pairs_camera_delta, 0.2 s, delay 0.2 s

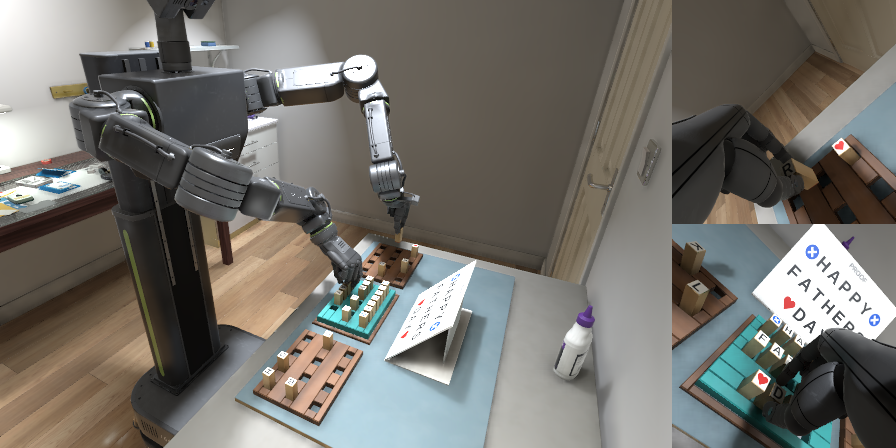R 25 134 903, -1 89 45, 88 22 -41, 10, tips 13 24 104, 13 55 105, 5 38 53, -9 34 48, -18 34 43. L 175 11 1062, -1 89 45, -50 38 -78, 4, tips 12 -27 104, 13 -49 105, 6 -38 53, -9 -35 48, -18 -35 43. Base. Camera 588, 1 -89 -45

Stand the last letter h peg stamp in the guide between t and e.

R: position x=-29 y=+1 z=-61 rotation rx=+0.0 ry=+0.8 rz=+0.4 grip=+12 thumb thumb_x=+0 thumb_y=-9 thumb_z=+1 index index_x=-1 index_y=+8 index_z=+1 middle middle_x=+0 middle_y=-1 middle_z=+9 ring ring_x=+0 ring_y=+0 ring_z=+6 little little_x=+0 little_y=-1 little_z=+5 | L: position x=-47 y=+29 z=-87 rotation rx=-0.3 ry=+25.8 rz=+13.0 grip=-4 thumb thumb_x=+2 thumb_y=-11 thumb_z=-4 index index_x=+1 index_y=+10 index_z=-3 middle middle_x=+0 middle_y=+0 middle_z=+0 ring ring_x=+0 ring_y=+0 ring_z=+0 little little_x=+0 little_y=+0 little_z=+0 | base forward=+0 left=+0 turn_left=+0.0
